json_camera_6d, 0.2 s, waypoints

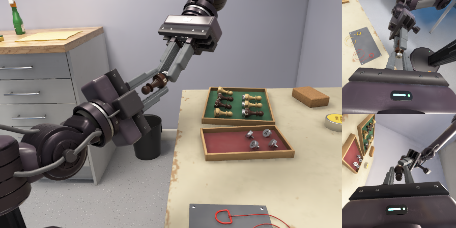R -27 -55 489, 61 -49 63, -47 -85 -21, 26. L -7 -76 506, -45 85 -26, -78 -23 58, 19. Camera 350, -5 -90 -43
{"right": {"position": [-0.027, -0.055, 0.489], "rotation": [-0.640, 0.167, 0.750, -0.473, -0.855, -0.214], "gripper": 0.026}, "left": {"position": [-0.007, -0.076, 0.506], "rotation": [-0.431, -0.466, -0.772, -0.782, -0.233, 0.578], "gripper": 0.019}}

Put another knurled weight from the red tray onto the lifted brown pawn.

{"right": {"position": [-0.028, -0.054, 0.489], "rotation": [-0.637, 0.168, 0.752, -0.474, -0.855, -0.210], "gripper": 0.000}, "left": {"position": [-0.005, -0.076, 0.508], "rotation": [-0.437, -0.463, -0.771, -0.782, -0.229, 0.580], "gripper": 0.031}}
